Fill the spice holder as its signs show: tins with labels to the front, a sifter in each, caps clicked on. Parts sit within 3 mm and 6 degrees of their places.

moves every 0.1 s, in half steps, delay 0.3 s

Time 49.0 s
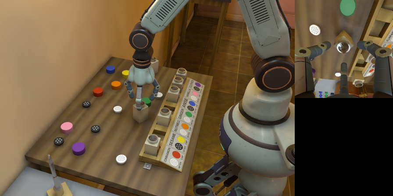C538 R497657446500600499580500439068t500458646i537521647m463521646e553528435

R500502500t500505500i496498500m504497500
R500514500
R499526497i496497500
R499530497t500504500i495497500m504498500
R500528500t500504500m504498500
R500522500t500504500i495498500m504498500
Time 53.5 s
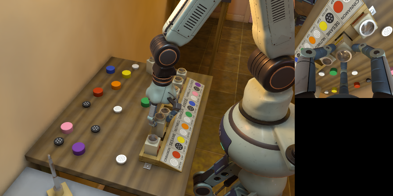C538 R512654418500600500400500506044t500470646i525515646m473515646e564522426

R500520500
R502522501
R500524500
R500524500
R500520500
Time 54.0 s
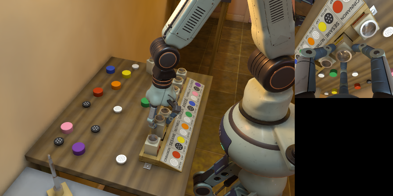C538 R512657418500600500400500506044t500470646i525515646m473515646e562523426

R500514500
R500508500
R500504500
Rm522488490
hold
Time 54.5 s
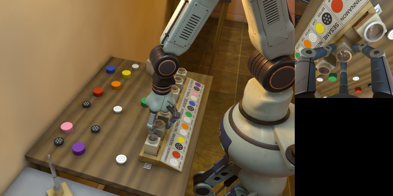C538 R512663418500600500400500506044t500470646i524515646m473515646e557526425

hold
Rt500508497i489495496m512494496
R500500500t500499500i499500500m500499500
Rt500498500i502501500m498501500
Rt500496500i503502500m497502500
R499488502t500490500i510506500m492505500
R500470504t500489500i511506500m491506500
R501450517t500493500i508504500m495504500
R501440533
